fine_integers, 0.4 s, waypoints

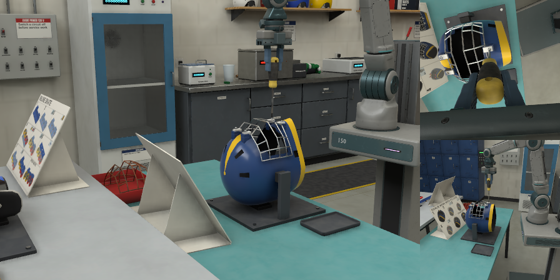R 444 -163 1218, 0 0 -100, -96 28 0, 31. Base. Camera 1641 933 1331, -63 -75 -22, -77 64 -1
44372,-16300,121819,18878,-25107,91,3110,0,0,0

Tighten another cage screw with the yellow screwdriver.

44364,-16520,121773,28119,-13924,7,2162,1,0,-1
